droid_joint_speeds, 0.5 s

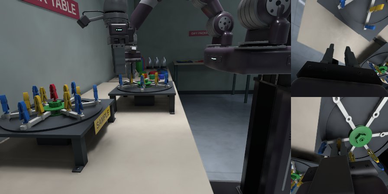R joints -7 34 27 80 0 38 67, 499 -130 158, 2 0 -100, -86 -51 -2, 11. L joints 6 5 62 58 0 56 -164, 471 234 234, 0 0 -100, 37 -93 0, 36. Torso joints 729. Base. Camera 347 750 291, 9 -96 -27, -100 -8 -3

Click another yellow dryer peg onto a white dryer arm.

[-0.01, -0.07, -0.01, 0.04, 0.00, 0.04, 0.01, 1.00, 0.00, -0.02, 0.01, 0.02, 0.00, -0.01, 0.00, 0.61, 0.002, 0.000, 0.000, 0.000]
